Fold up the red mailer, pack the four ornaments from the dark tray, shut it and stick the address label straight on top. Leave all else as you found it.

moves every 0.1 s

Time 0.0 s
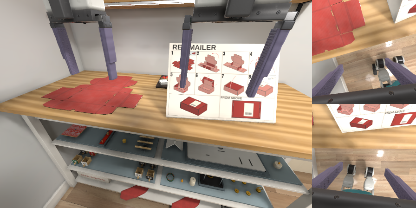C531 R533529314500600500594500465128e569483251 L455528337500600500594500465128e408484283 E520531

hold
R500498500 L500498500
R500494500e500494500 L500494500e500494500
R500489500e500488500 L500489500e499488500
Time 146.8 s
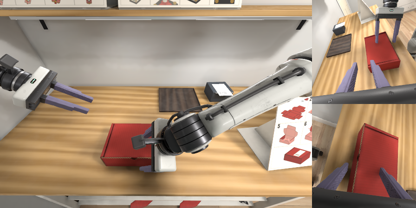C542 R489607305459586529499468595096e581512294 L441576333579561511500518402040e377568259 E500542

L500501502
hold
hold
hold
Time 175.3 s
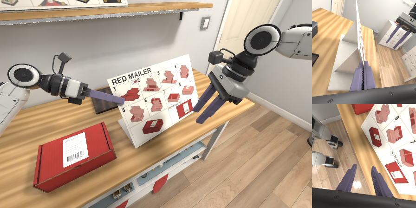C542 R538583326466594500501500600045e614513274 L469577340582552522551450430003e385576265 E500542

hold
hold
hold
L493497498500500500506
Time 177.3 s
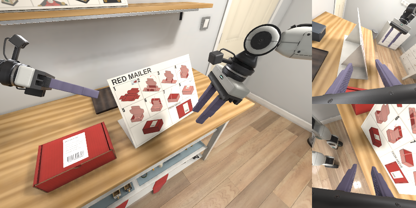C542 R538583326466594500501500600045e614513274 L450565335583552522551450430070e377568258 E500542

done
